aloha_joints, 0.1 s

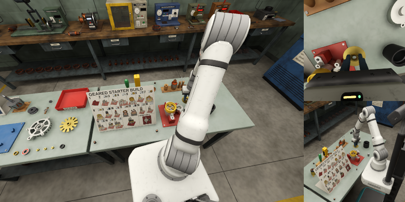R joints 35 33 119 0 28 -18, 435 -263 110, 0 0 -100, -29 -96 0, 25. Torso joints 559. Base. Head -15 53. Camera -5 131 782, 58 -15 -80, -26 -97 0
[0.612, 0.582, 2.076, -0.003, 0.482, -0.313, 0.22, 0.559, 0.000, 0.000, 0.000, -0.261, 0.926]

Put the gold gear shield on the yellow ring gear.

[0.531, 0.454, 2.188, -0.003, 0.498, -0.207, 0.00, 0.559, 0.000, 0.000, 0.000, -0.259, 0.925]
